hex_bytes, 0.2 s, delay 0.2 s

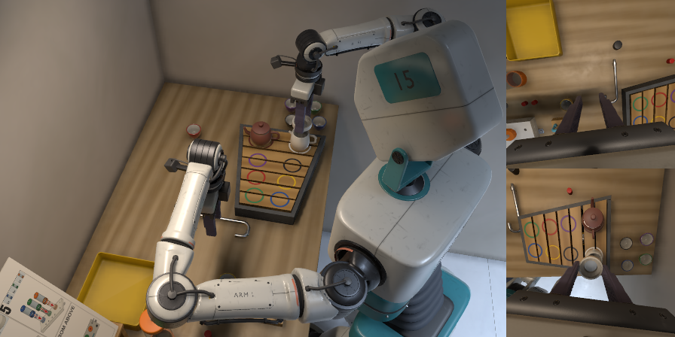R 135 996 977, 0 100 -1, 37 1 93, 54. L -104 1021 652, 0 100 0, 17 0 99, 41. Base. Camera 1159, 0 78 63, 100 1 0

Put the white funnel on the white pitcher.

80080B8037EF8017FE9BB800800800800800800AE1800800800
